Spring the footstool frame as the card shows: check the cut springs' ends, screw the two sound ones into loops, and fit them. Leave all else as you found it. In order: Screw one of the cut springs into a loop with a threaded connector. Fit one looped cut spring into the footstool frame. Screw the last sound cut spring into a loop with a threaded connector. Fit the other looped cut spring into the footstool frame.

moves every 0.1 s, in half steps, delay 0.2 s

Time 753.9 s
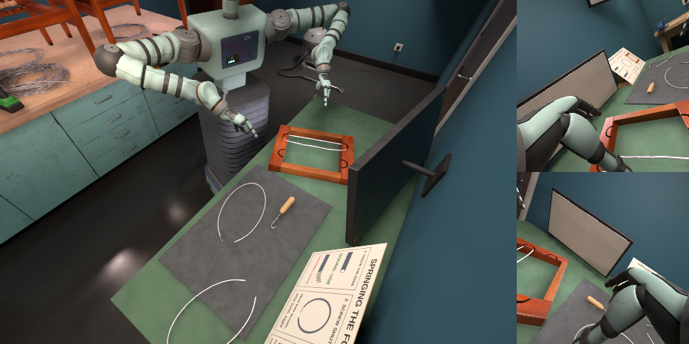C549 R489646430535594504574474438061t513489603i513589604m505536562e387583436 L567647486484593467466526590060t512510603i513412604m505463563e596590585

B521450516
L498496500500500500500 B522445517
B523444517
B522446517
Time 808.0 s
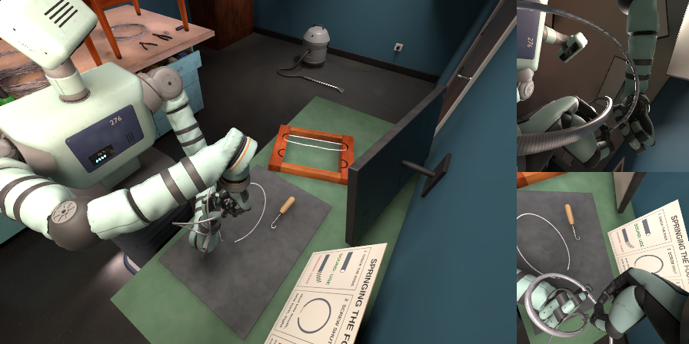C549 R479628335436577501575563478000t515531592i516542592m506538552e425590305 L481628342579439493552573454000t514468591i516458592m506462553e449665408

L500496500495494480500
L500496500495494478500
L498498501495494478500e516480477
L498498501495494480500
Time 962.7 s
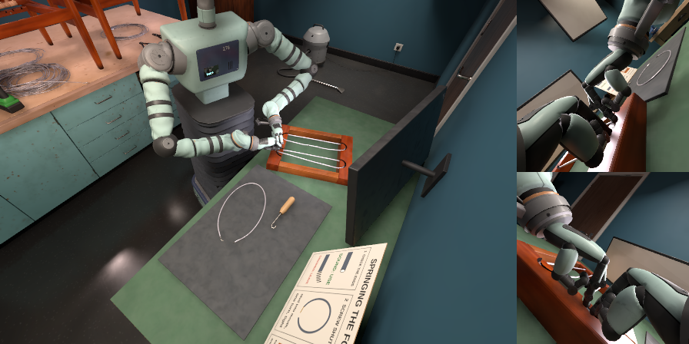C549 R524691456557581517582443496000t518535568i517527599m505536563e417649416 L524694462514582444479557579000t518463568i514458605m505463562e564644552

R505494497492474508500i499505502 Li501507497
R505496497492472506500i499503501
R504496499493472504500
R505496497493472504500 Li501507497
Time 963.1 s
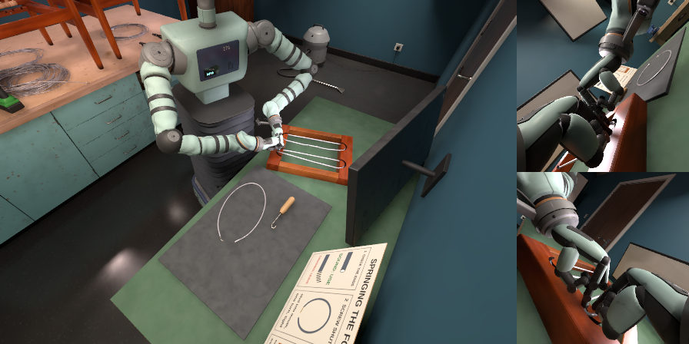C549 R525691456547585522584449516000t518537567i515537603m505536563e425637410 L524694462514582444479557579000t518463568i514459605m505463562e564644552

R507496498493472504500
R504498499493472504500 Li501506497
R504496499493472504500 Li501506497
R504496499493476504500 Li501505497
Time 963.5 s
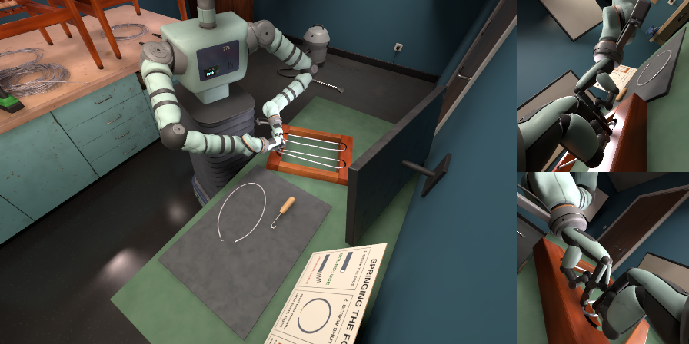C549 R526690456540588526580453537000t518537567i515537604m505536563e432630408 L525694461514582444479557579000t518463568i514459605m505463562e564644552

R502496499495486503500 Li501505497
Li501505497
Li501504498
Li501504498
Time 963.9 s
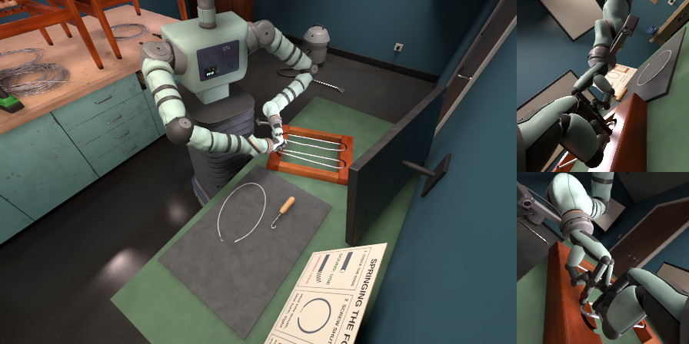C549 R527690456533590527573457553000t518537567i515537604m505536563e437625408 L525694462514582444479557579000t518463568i514459605m505463562e564644552

Li501504498
R500500500 Li501503498
R500500500500498500500 Li501503498
R500500500498488501500 Li500503498
R502502499496478501500e515504508 Li500503498
R504504499494472501500 Li500502498
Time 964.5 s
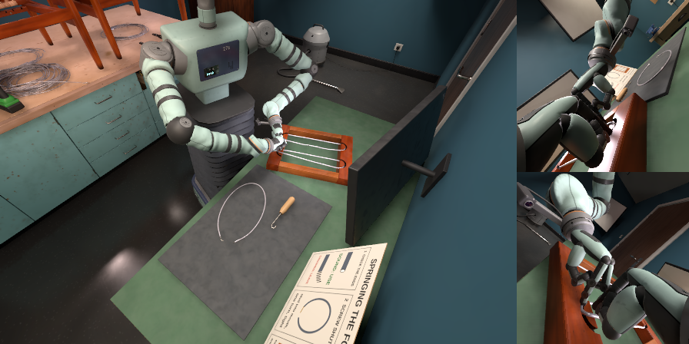C549 R527690456532591528573458553000t518537567i515537604m505536563e437625408 L525694462514582444479557579000t518463568i515459605m505463562e564644552

R504506499494474501500
R503502497493478504500
R499500494490482508500 Li500502499
R499500494490488508500
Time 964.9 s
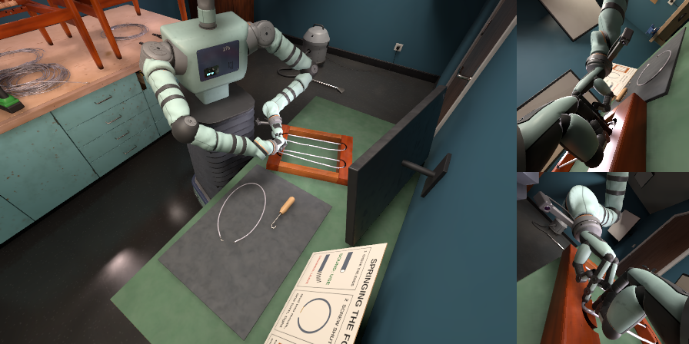C549 R527691456527592529562461568000t518537567i515537604m505536563e442625410 L524694462514582445479557579000t518463568i514458605m505463562e564644552

R498498491490496508500i500502501 Li500502499
R496498491490502506500 Li500502499
R497498489492504506500i500502501 Li500502499
R497500489495504505500 L503518497i500502499
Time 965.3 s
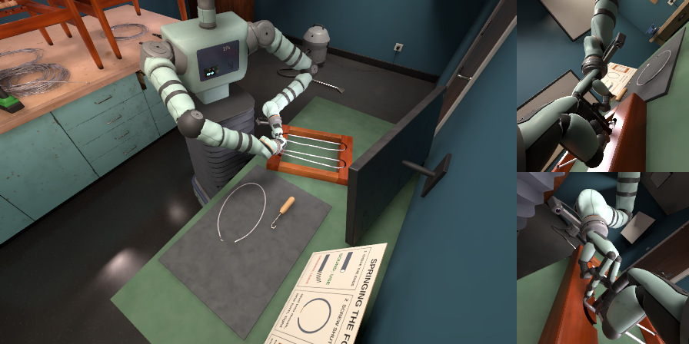C549 R527692455518595524557469576000t518537567i515539604m505536563e447620411 L524694462514582444479557579000t518463568i514458605m505463562e564644552

R497498489495504505500
R497500487493504504500i500497499 Li500502499
R497500487493504504500i500495498 L504518499i500502499
R495500486495504505500i500493498 Li500502499
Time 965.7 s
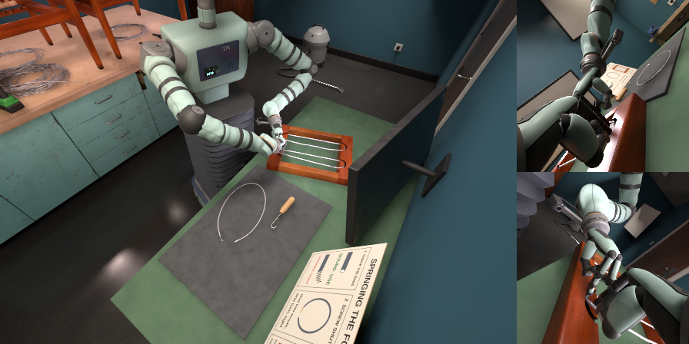C549 R526692454515597519560476576000t518537567i514545606m505536563e448616411 L524694462514582444479557579000t518463568i514457605m505463562e564644552

R495502486497506503500i501491497
R495502486495508503500i501489497
R493502486495508503500i502487496 L507518498i501503498
R495502486 Li501503498
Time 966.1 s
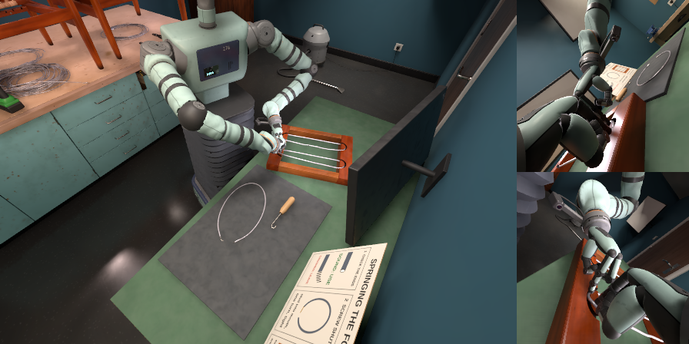C549 R525692453513598515563480575000t518537567i513548607m505536563e449613410 L524694462514582444479557579000t518463568i514456606m505463562e564644552

Ri503483495 Li501503498
Ri503482494 Li500503498
Ri503480493 Li500504498
Ri503479492 Li500504498
Ri504478492 Li500504498
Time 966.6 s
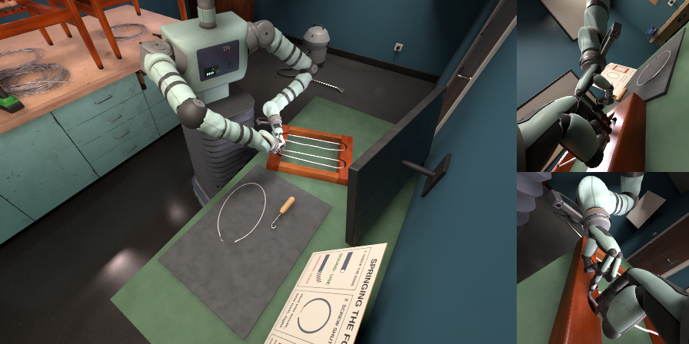C549 R524692452512598513566482573000t518537567i513550607m505536563e449611410 L524694462514582444479557579000t518463568i514456606m505463562e564644552

Ri505476490 Li500504498
R495502488500504500500i503474490 L507518498504498499500i500504498
R493502486500506500500 Li501504498
R493502486500506500500 Li501505498
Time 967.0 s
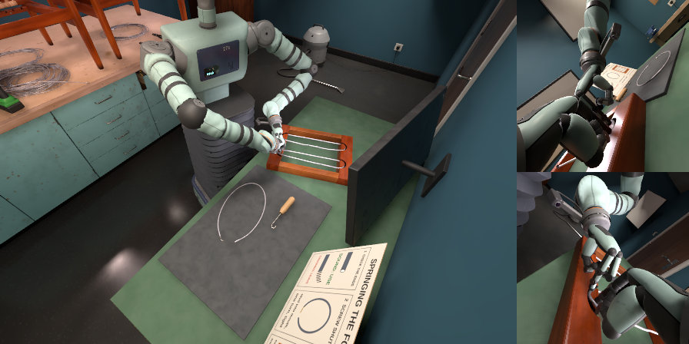C549 R524692452512598513566482573000t518537567i514549607m505536563e449611410 L524694462514582444480557579000t518463568i514456606m505463562e564644552

R492502484500506500500i506474488 Li501505498
R490502483500508500500i506473487 Li500505498
R490502483500508500500i507472486 Li500505497
R490502483500506500500i506473488 Li500506497
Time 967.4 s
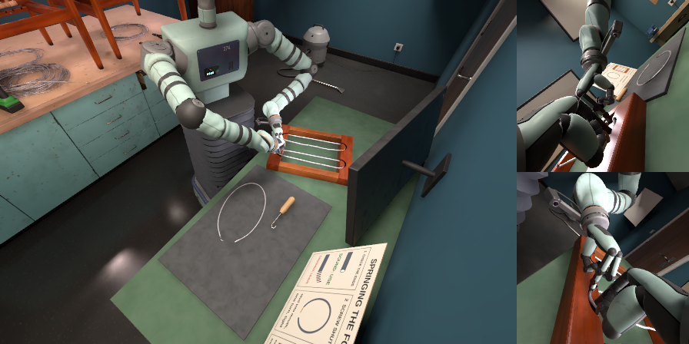C549 R524692452513598513568482571000t518537567i513547606m505536563e448611409 L524694462514582444479558579000t518463568i514456606m505463562e564644552

R490502483500506500500i506472487
R490502483i507470486 L508518500i501506497
Ri507469485 Li501506497
Ri507468484 Li501506497
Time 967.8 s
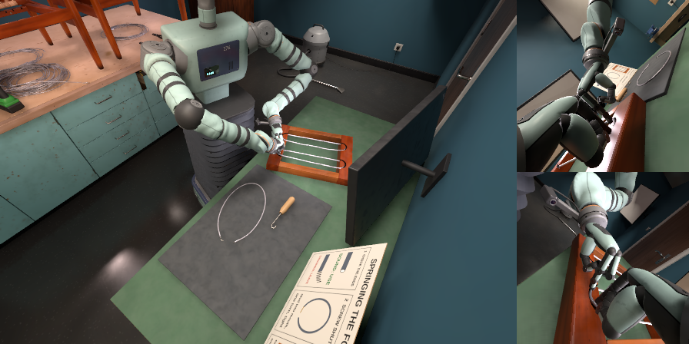C549 R523692451514598513571481567000t518537567i513549607m505536563e447610408 L524694462514582444479558579000t518463568i514456606m505463562e564644552

Ri508467484 Li501507497
Ri508466483
Li501507497
R493502486500502500500 Li501507497
R493504486503502497500i508466482 Li501507497
R491506486506500493500 Li500508497
R491508486506500491500
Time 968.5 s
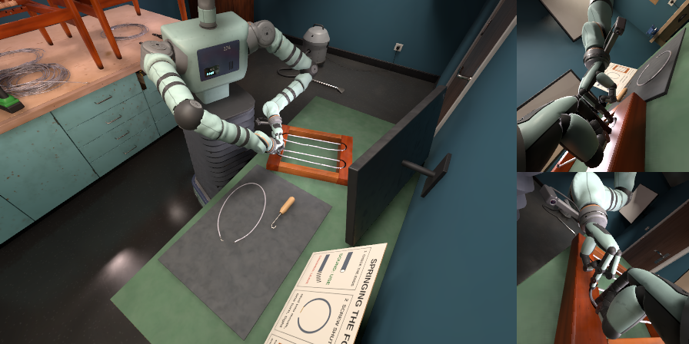C549 R523692451514598514572480567000t518537567i513548607m505536563e447611408 L524694462514582444479558579000t518463568i514456606m505463562e564644552

R493510488506502491500 Li501508496
R493512488508502494500i508467482
R493514488508500494500 Li501508496
R493514488509500490500 Li501508496
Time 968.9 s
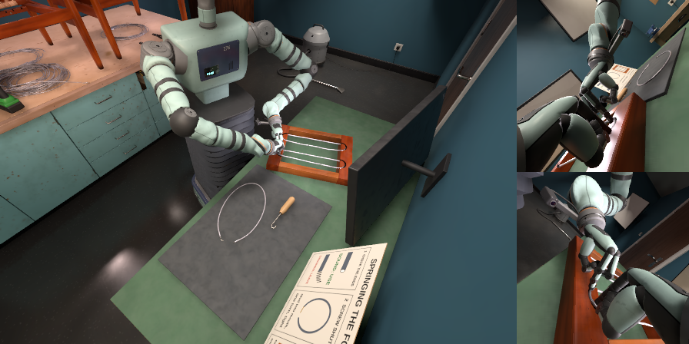C549 R523693451521596519570472566000t518537567i513547606m505536563e442618407 L524694462514582444479558579000t518463568i514456606m505463562e564644552

R491516487509502488500i508468482 Li501508496
R491516487511502488500i508468481 Li501508496
R491516487511500490500 Li501509496
R493518488511500490500 Li501509496
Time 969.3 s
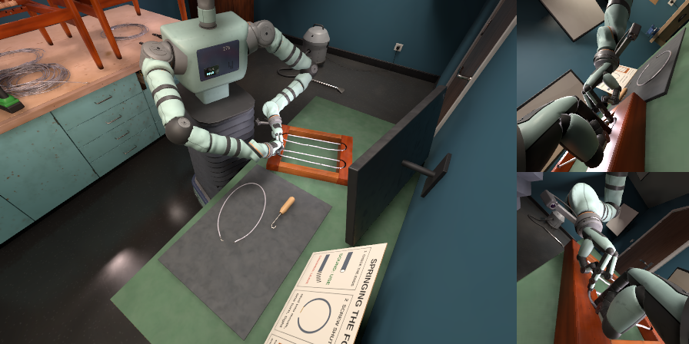C549 R523693451529592527567461563000t518537567i513546606m505536563e435627408 L524694462514582444479558579000t518463568i514456606m505463562e564644552

R493518488511502488500i508468482 Li501509496
R491518487509502488500i508469482 Li501509496
R491520487509502490500 Li501509496
R492518490505502495500i508468481 Li501509496
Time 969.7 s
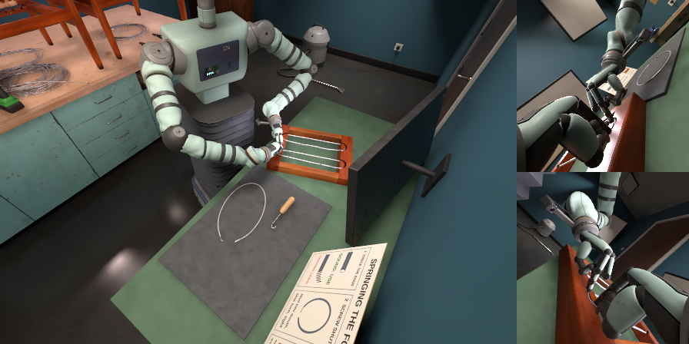C549 R523693451538586536562448559000t518537567i514545606m505536563e430636411 L524694462514582444479558579000t518463568i514456606m505463562e564644552

Li501510496
hold
hold
Li502510496
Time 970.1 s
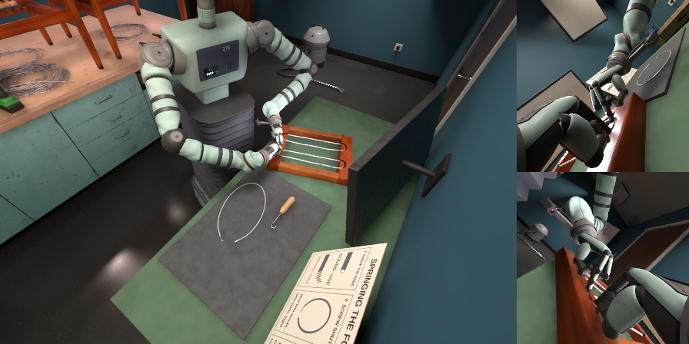C549 R523694451543581540559442556000t518537567i514545606m505536563e428641413 L524694462514582444479558579000t518463568i514456605m505463562e564644552

Li502510496
Li502510496
Li501510496
Li501510495
Li501510495
hold
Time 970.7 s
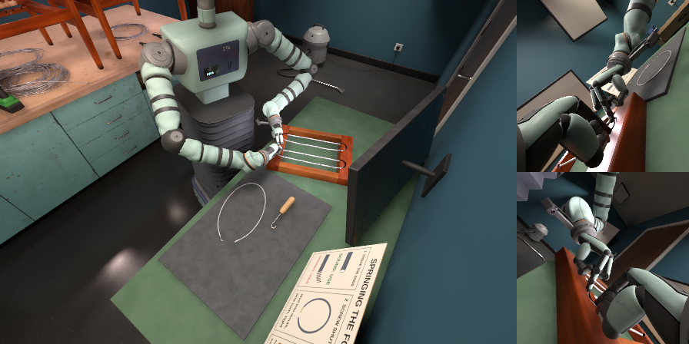C549 R523694451543581540559442556000t518537567i514545606m505536563e428641413 L524694462514582444479558579000t518463568i514457605m505463562e564644552

Li502510495
Li502510495
Li502510495
Li502510495
Li501510495
Li501511495
L506518499i501511495
hold
Li502511495
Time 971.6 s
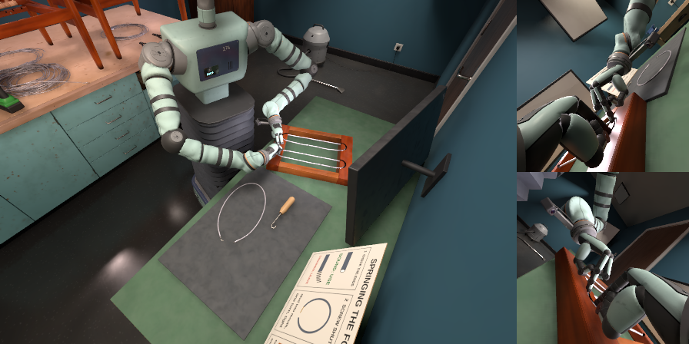C549 R523694451543581540559442556000t518537567i514545606m505536563e428641413 L524694462514582444479558579000t518463568i514457605m505463562e564644552

Li503513494
hold
Li502514494
Li500515494
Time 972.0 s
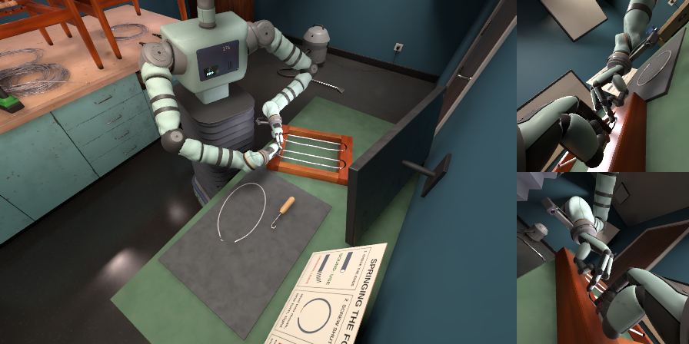C549 R523693451543581540559442556000t518537567i514545606m505536563e428641413 L525694462515582444479558579000t518463568i515455606m505463562e564644552

hold
hold
Li500516494
hold
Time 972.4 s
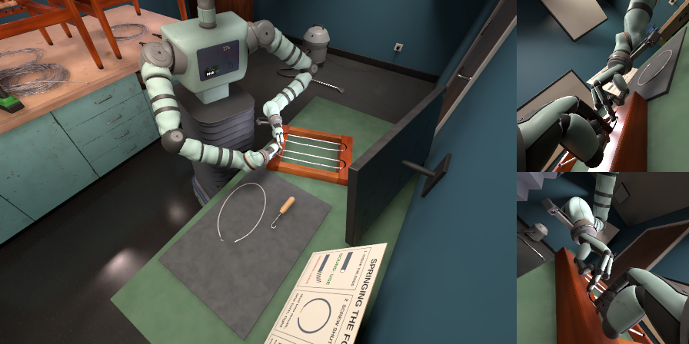C549 R523693451543581540559442556000t518537567i514544606m505536563e428641413 L525694462515582444479558579000t518463568i517455606m505463562e564644553

Li499515494
Li499516493
Li499516493
hold
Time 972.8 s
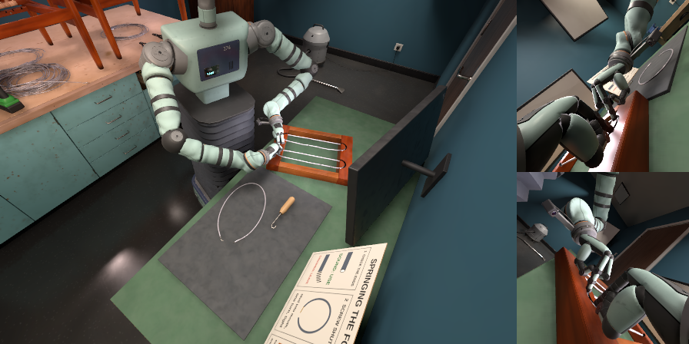C549 R523693451543581540559442556000t518537567i514544606m505536563e428641413 L526694462515582444479558579000t518463568i519457606m505463562e564644553

Li504517493
Li505517492
Ri508468481
Li505517492
hold
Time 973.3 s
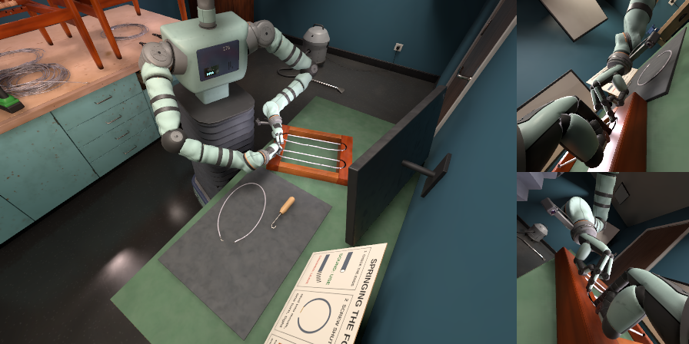C549 R523693451543581540559442556000t518537567i514544606m505536563e428641413 L525694462514582444479558579000t518463568i514457605m505463562e564644552

R496514491497500503500 Li506519491
R498512491497498503500 L502520499i507520491
R500510492497496503500i508468480
R500510492497496503500 L501518496i506519491
R501510488495498503500 Li507520491
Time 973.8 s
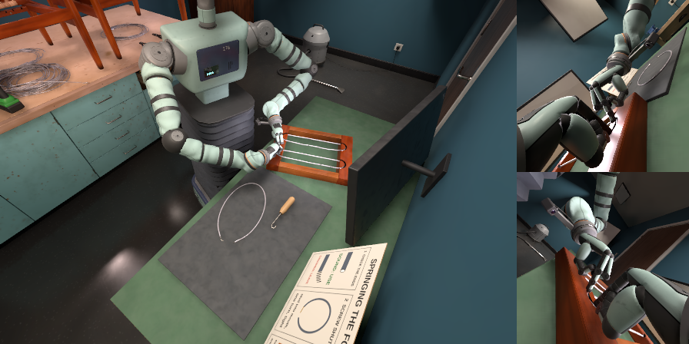C549 R524693451542581540559442557000t518537567i514543605m505536563e429640413 L525694462515582444479558579000t518463568i514457605m505463562e564644552

R501510486495498505500
R502510484495496505500 L499518498i507520490
R503510480495496503500
R505512479495498503500i507473482
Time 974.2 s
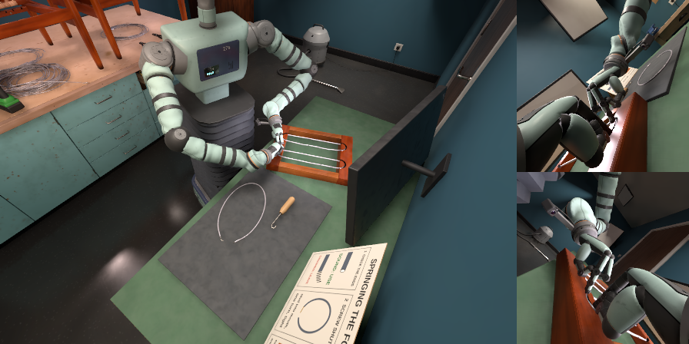C549 R525693452539583540558444559000t518537567i515539604m505536563e431639413 L525694462515582444479558579000t518463568i514458605m505463562e564644552

R504514484497498505500i506477483
R505512489495498503500i506481485
R507512489496498501500i504486489
R507512487496498501500i504487491
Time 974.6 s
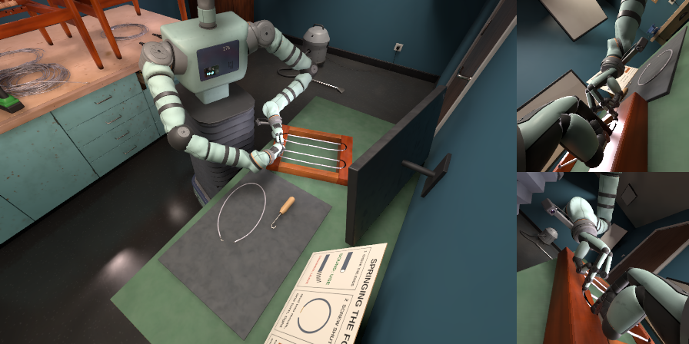C549 R526693450536584540557446562000t518536568i517529599m505536563e434636413 L525693462515582444479558579000t518463568i514459605m505463562e564644552

R510512486495498503500i503489492 Li508521489
R510512486497498503500i503490494
R506512491498498501500i503491494
R506514491i502493495
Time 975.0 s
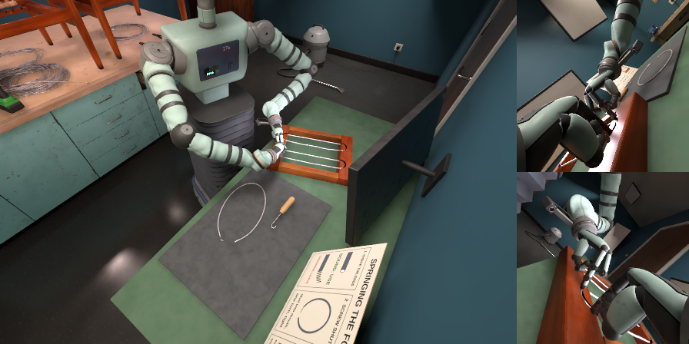C549 R528693449534586539556449565000t518536568i517528599m505536563e438635413 L525694462515582444479558579000t518463568i514459605m505463562e564644552

R503516495
R501516494i501495497 Li508521489
Ri502493496
Ri500499500
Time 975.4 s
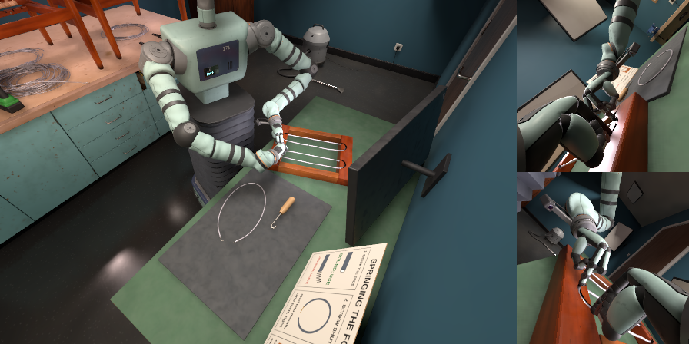C549 R529693449532587538556450566000t518536568i517528599m505536563e439634414 L525693462515582444479558579000t518463568i514459605m505463562e564644552

Ri500500501 Li508521488
Ri500501501
Li508522488
R502516499i500501501
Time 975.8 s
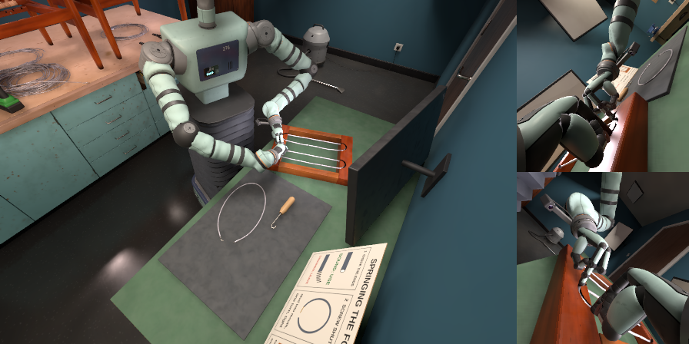C549 R528693449532587538556450566000t518535568i516529600m505536563e439634413 L525693462515582444479558579000t518463568i514459605m505463562e564644552

R497508495i499502501 Li509522487
R492500492i499503502 Li508522488
R496496493i499503501
R499494498
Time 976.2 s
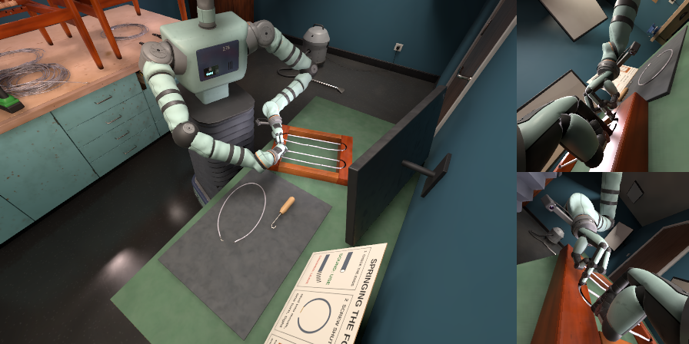C549 R528693448532587538556450566000t518535568i516533602m505536563e439634413 L525693461515582444479558579000t518463568i514459605m505463562e564644552

R500490500i499502501 Li508521488
R501488502i499504501
R505494505i499504502
R507500506
